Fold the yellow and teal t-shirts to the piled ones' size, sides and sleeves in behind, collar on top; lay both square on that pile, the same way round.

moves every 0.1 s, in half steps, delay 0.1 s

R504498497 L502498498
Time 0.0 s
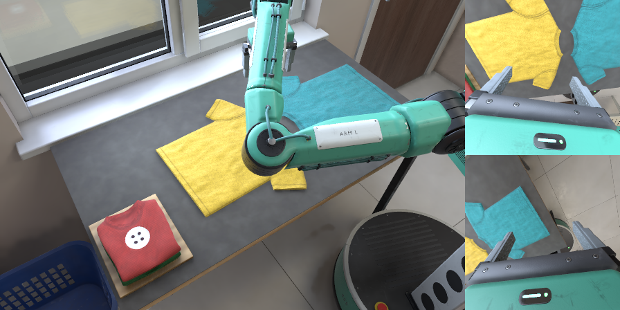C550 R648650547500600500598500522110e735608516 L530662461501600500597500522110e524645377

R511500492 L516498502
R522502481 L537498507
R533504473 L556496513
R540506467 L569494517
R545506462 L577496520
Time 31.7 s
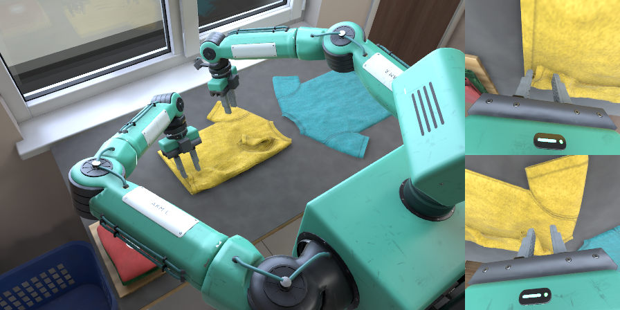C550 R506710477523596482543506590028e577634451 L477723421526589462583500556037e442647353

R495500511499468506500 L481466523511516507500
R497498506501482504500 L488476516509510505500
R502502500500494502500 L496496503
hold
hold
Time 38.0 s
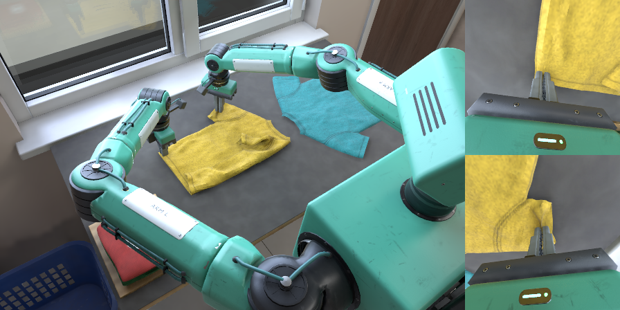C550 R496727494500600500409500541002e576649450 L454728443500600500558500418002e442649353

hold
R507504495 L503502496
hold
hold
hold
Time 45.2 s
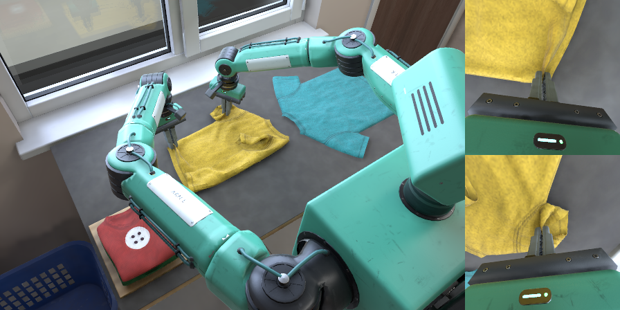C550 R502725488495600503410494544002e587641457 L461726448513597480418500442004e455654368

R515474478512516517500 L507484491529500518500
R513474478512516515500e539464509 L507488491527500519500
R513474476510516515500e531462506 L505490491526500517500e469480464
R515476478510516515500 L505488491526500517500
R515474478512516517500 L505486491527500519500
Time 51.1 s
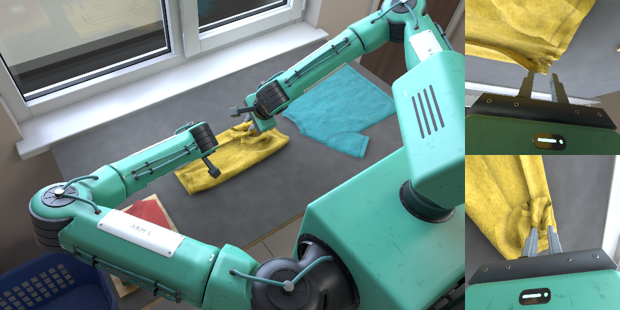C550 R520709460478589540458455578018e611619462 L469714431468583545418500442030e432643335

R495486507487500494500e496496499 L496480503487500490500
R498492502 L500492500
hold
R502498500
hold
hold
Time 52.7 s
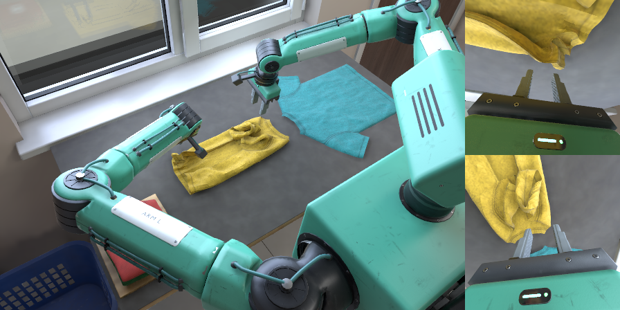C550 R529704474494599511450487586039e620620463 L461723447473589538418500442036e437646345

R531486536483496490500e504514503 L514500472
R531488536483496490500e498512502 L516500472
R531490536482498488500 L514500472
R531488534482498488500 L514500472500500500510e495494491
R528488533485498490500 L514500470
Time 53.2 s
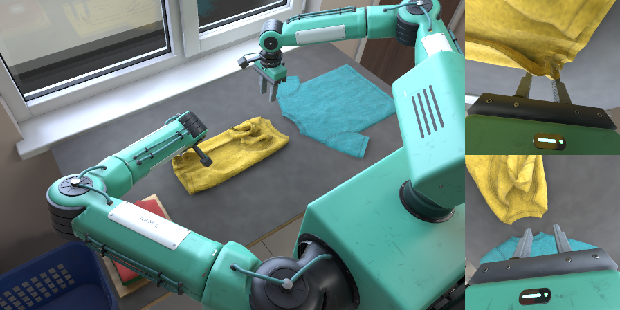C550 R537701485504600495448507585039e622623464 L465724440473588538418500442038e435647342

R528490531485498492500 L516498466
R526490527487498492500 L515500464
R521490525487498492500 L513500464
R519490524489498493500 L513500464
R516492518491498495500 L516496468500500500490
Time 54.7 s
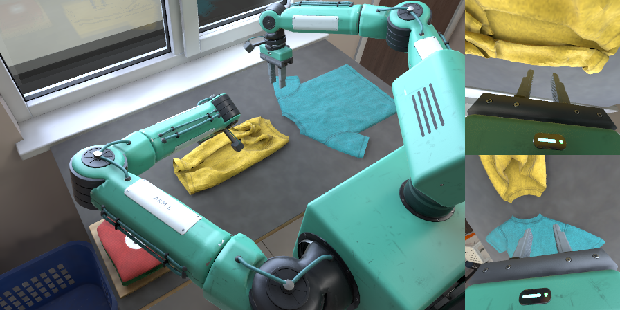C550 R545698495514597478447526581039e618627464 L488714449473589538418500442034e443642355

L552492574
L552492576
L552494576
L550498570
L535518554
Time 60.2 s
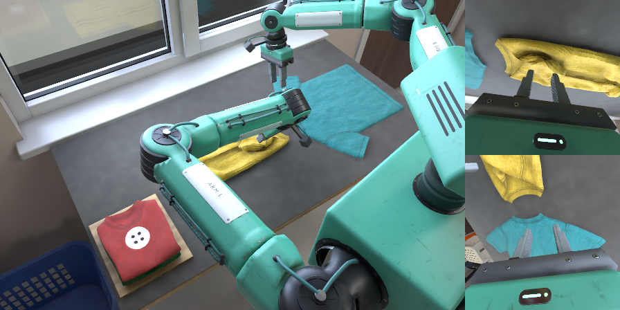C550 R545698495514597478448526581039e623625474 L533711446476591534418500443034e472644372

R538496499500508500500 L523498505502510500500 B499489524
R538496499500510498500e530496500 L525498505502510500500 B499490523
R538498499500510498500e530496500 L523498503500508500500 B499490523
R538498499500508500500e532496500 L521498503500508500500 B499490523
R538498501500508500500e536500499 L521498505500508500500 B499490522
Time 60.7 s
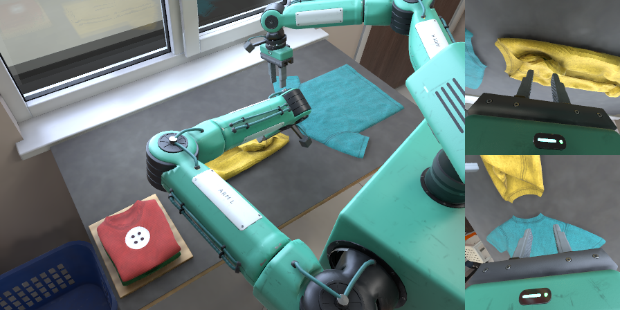C550 R545698495514597478447526581039e624624480 L533711445476591534418500442034e476644367

R534496502500508500500 L521498505500508500500 B499490521
R530496500500508500500 L519496504500508500500 B499491519
R528498498502508500500 L517498504500508500500 B499492518
R526498499502506500500 L516498502502506500500 B499493516
R524496499500506500500 L514498500502506500500 B499494514
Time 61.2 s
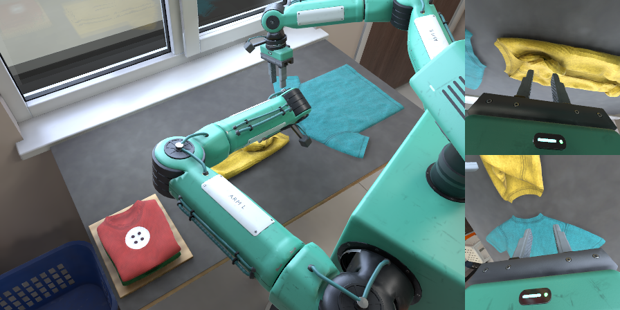C550 R545698495514597479447526581039e626624486 L532711446476591534418500442034e479644363

R520496499 L512498500500506500500 B500495512
R516498500500504500500 L510498501 B500495510
R512498498 L506498501500502500500 B500496508
R510498497500502500500 L504498499 B499498505
hold
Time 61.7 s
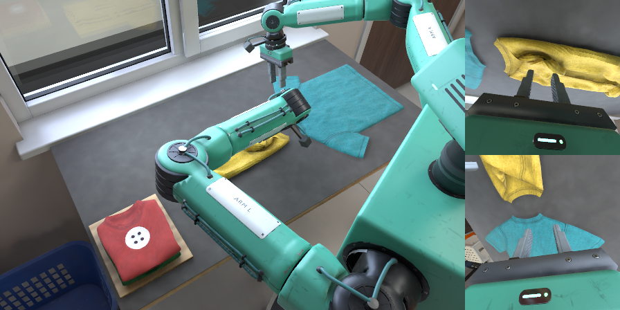C550 R545698495514597478447526581039e626625489 L532711446475591534418500442034e481644361

hold
L500498498
hold
hold
hold
R497502492500500500496 L506500499503488494503
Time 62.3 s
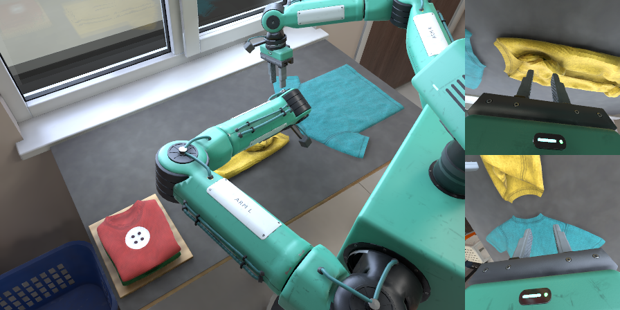C550 R545698495514597478447526581039e627625489 L532711445475591534418500442034e481644361

R490510487 L508502503506476487500
R488512485500500498500 L511502505508470485500
R490512485 L510504503506468485500
R490510483 L512502502506468487500
R490510483 L513502504506470487500
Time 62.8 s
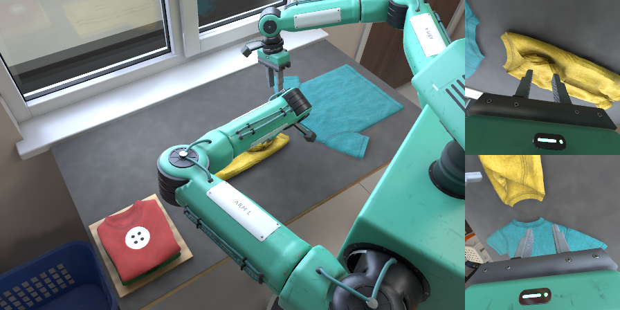C550 R543701492515596478447527581035e624626489 L534712446478591534433510427037e482649361

R488512485498500500500 L513502504506470487500
R488512485 L510504503504468487500
R490512485 L513504504504468487500
R490510485 L511502505504468487500
R490512485500500498500 L512502502505470489500
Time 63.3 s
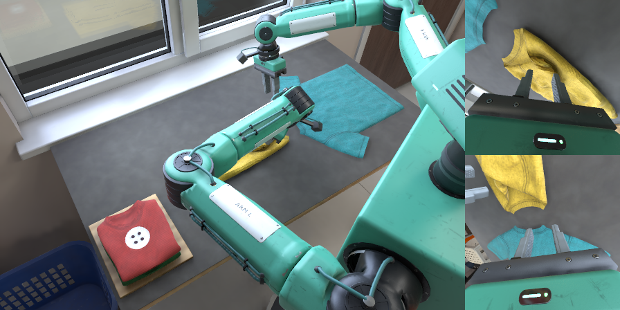C550 R540705489515596477447527581035e621628489 L538713448479592532459521411037e485654363

R488512485 L512502502505470489500
R490512485 L511502505506468487500
R490510485498500500500 L511502505504468487500
R490512485e480504499 L512502502505468489500
R488512485e475500497 L512502502505468489500
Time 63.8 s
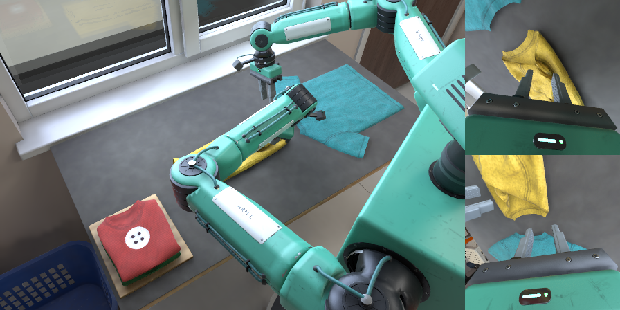C550 R537709485516596476448529580035e617629489 L541714450480593530489528405037e488659365

R490510485e480504499 L510504503505468489500
R490510485500500500500 L511502505505468489500
R490512485 L513502504505468489500
R490514485498500498500 L512504502505468489500
R488512485 L510502503505470489500
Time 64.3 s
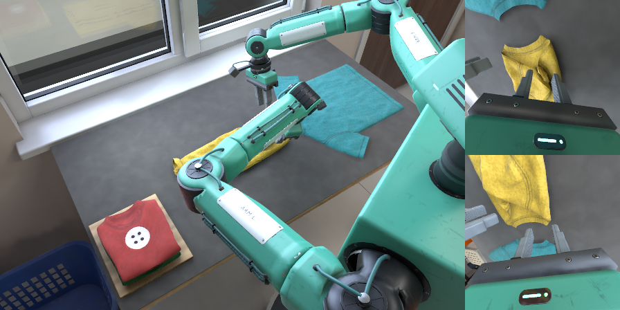C550 R534712482516596475448529580035e613630489 L544715452481594528521532407037e491664367

R488510485 L511502505505470489500
R490510485 L513502504505468489500e515512508
R490510485 L510502503503470490500
R495506491500500500500 L506500501501482494500
R497500496
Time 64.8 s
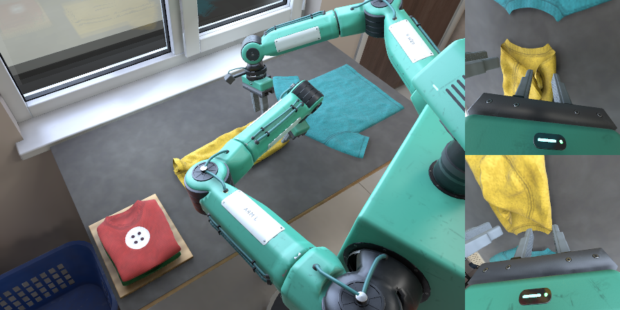C550 R531716478517595475448531580035e609632488 L547716453483595526549531419037e495668368

hold
L502498498500500500500
hold
Le495470505
Le489436509
L500494498502500500500e489418511
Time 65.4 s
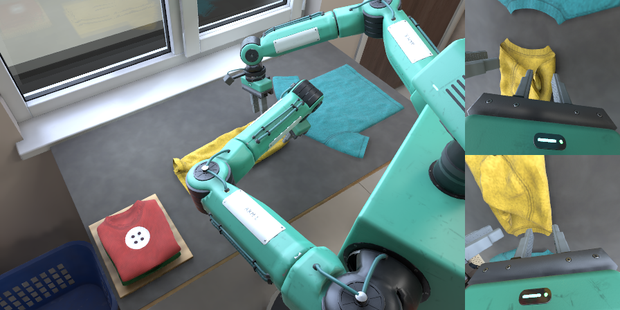C550 R530716478517595474448531580035e609632488 L547717453483595525552531420037e495666369

Le495418511
Le501418510
L500496498e510422513
Re494504499 L500496498e516422512
Le522422511
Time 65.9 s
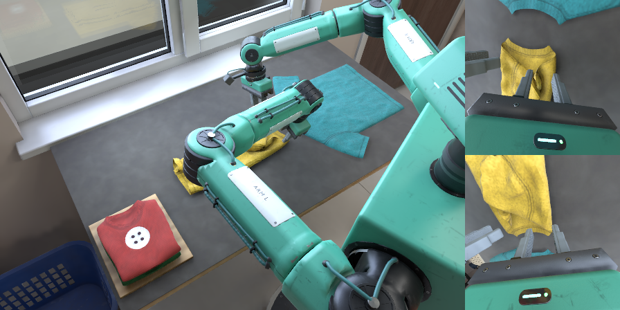C550 R530716478517595474448531580035e609632488 L547717453483595526552531420037e494644372

Le519442508
hold
hold
hold
R501506496 L502508498
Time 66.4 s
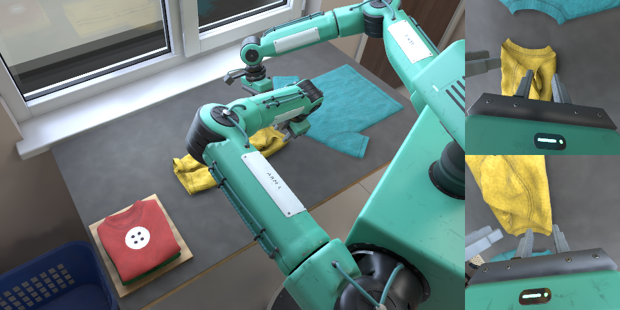C550 R530716478517595474448531580035e609632488 L547717453483595526552531420037e497632373

R501516496502500502500 L503516496498500498500
R502520498 L503520494
R502520498504500501500 L501520494498500498500
R501518496 L501522494498500498500
R501518496502500502500 L501520496498500498500
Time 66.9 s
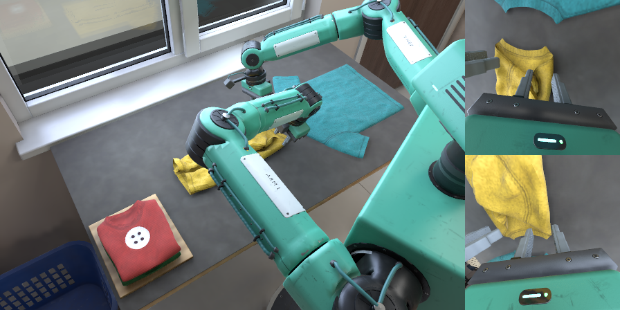C550 R531721478516596476448529580035e608634488 L547721453484596524552529420037e498635374

R502514498 L501516496
R500510498 L502510498
R500508498 L500508498
R500508498 L500510498
R502508498 L499510496
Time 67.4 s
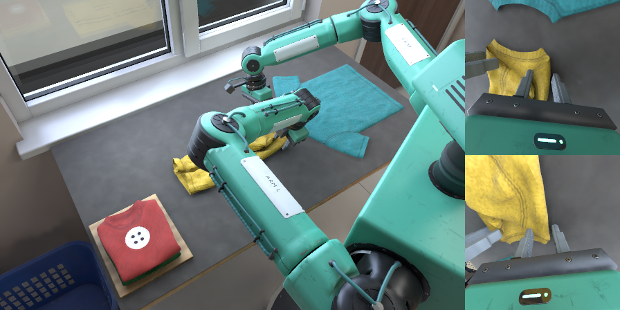C550 R531725478515596477448528580035e608636488 L548725452485596523552528419037e498638374

R502508498 L499508496
R501506496 L500504498
hold
hold
R502504498
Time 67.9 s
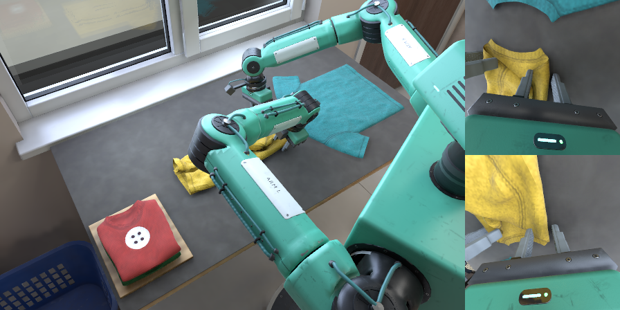C550 R531726478515596477447527581035e608636488 L548727452485596523552528419036e498639374

R502502498500500500496e492500499 L500502498500500500495
Re494496499
R501502496 L498502500
hold
hold
R501502496498500498495 L498502500502500500495
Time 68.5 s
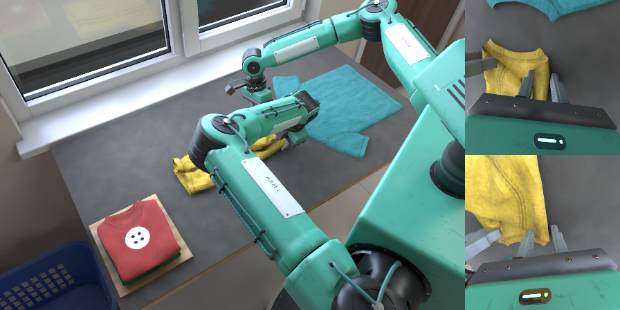C550 R531726478514596478447526581031e608635488 L548727452485596523552527419031e498639375

hold
R499502496 L500502498
hold
R499504496500500500495 L500502498500500502493
hold
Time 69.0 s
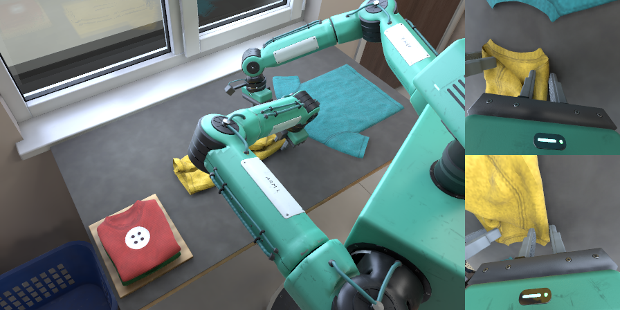C550 R531726478515596477448527581021e607635488 L548727452485596523552527419019e498639374

L500502500
hold
R501504496500500500494 L500502500502500500497
hold
L498502500
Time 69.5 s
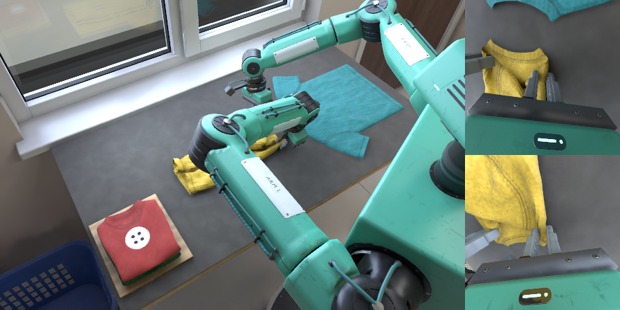C550 R531726478515596478448527581015e607636488 L548727452485596523552528419016e498639375

L498502500500500500500
R502502498498500500497 L498502500500500500496
hold
R500502498 L500502500
hold
R499504496500500500494 L500502498500500500494
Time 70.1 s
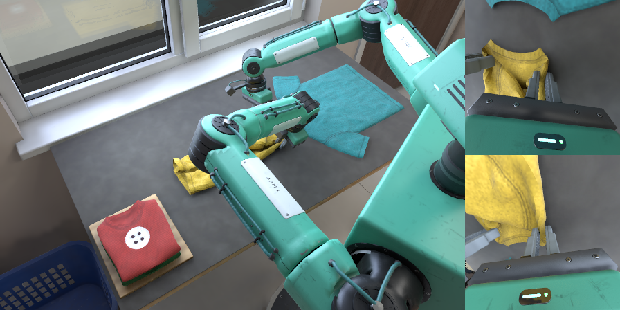C550 R531727478515596477447527581012e608636488 L547727452485596523552527419013e498640375

R501504496500500500494 L500504500500500500494
hold
hold
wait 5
R497486492493500493500 L496486497511498505500
R492472489484504488500 L491470491519494508500
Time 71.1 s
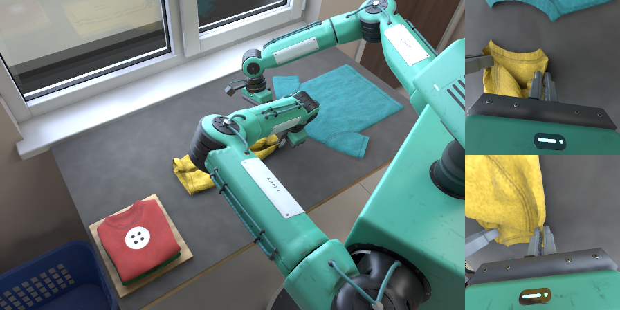C550 R531727478515596477447527581005e608636488 L547728452485596522552527419005e498640375

R486466486486512486500 L484464488521488507500e487466490
R484470484492518485500 L482470486519482504500e489468489
R482474484494520485500 L482474486518480502500e486476488
R482476486494520485500 L480476486518480500500
R480476484494520485500 L480476486518480500500
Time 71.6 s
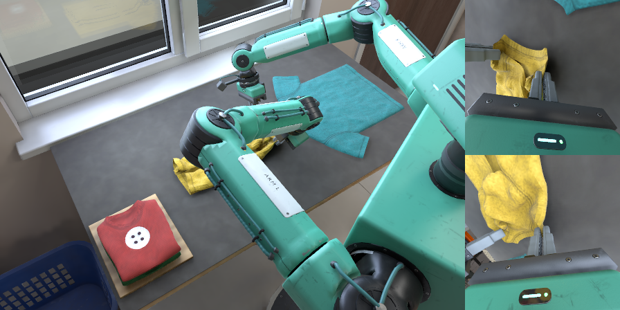C550 R527720475523591465462542582004e601636487 L543721450476590536560543432005e495632372

R482476484494520485500 L482478486518480500500
R482476484494518483500 L482478486520480499500
R484476484494518483500 L482476486520482499500
R482478484496518482500e464502487 L480476486520482499500
R482478484496520482500e466500486 L480476486520482497500
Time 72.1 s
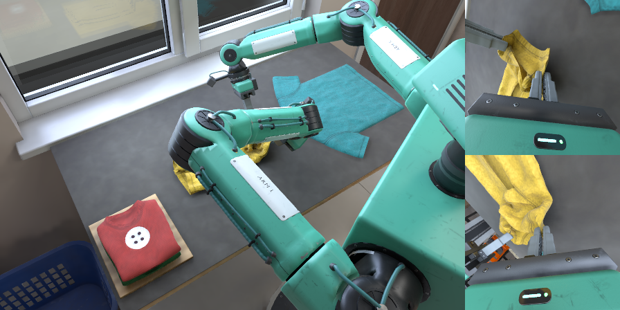C550 R522714471530584455484551585004e593636484 L538715447469583547570553453005e490629367

R480476483500522482500e466492484 L480476484517478492500
R480474483506524481500e470492486 L478476483515476488500
R478472483508524483500e472494488 L478476483514476486500
R478474483508526483500e476492487 L476476483514476484500
R479476481508526483500e472488486 L478474483512474484500
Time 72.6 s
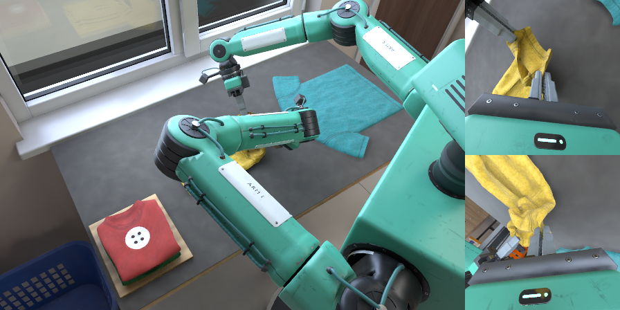C550 R517708467533580450510550586004e586634481 L532709443465578553582552477005e484629362

R480476483508526481500 L478474483512474484500
R478472483508524481500 L478474483514476484500
R478474483510524483500 L476474485514476484500
R477474481510524483500e474502487 L476476483514476484500
R480474483508526481500e476510489 L478476483514476486500
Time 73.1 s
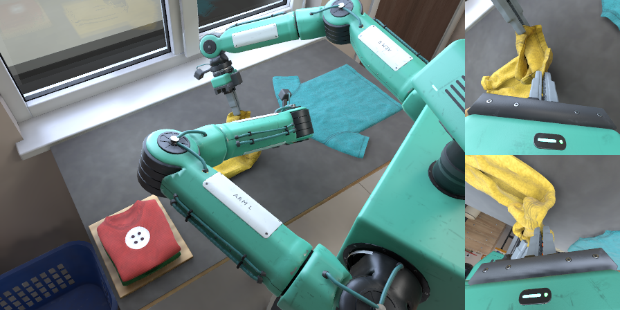C550 R511702463534578448538539584004e579630477 L526702439465576554591540503005e476631354

R477476481508526481500e476510487 L478476483514476484500
R479476481508524481500e474500483 L478474485514476484500
R477474481508524481500 L476474483514476484500
R478472483510524481500 L478474483514476484500
R480474483510524481500 L476474483514476484500e478506469
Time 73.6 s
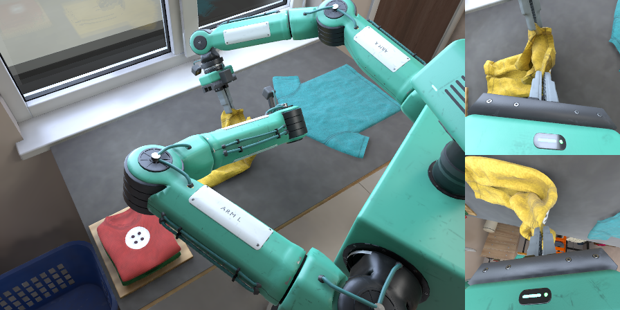C550 R505695458536576446562524574004e574629474 L520696435463574556593525528005e470633347

R478474483510524483500 L478474485516476484500e478506469
R478474483510524481500e474510483 L478474485516476484500
R480476483508522481500e476512483 L480478484514478484500
R488488487505514489500e485512490 L487486490
R497492494e491506495 L495494495502496498500
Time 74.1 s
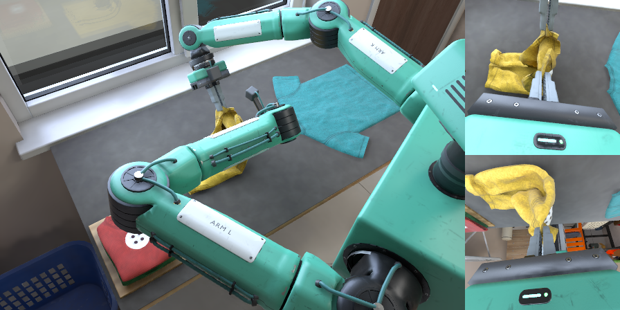C550 R499689454537574444580505560004e568629469 L514690431462572558586505550005e465635339

hold
hold
hold
hold
hold
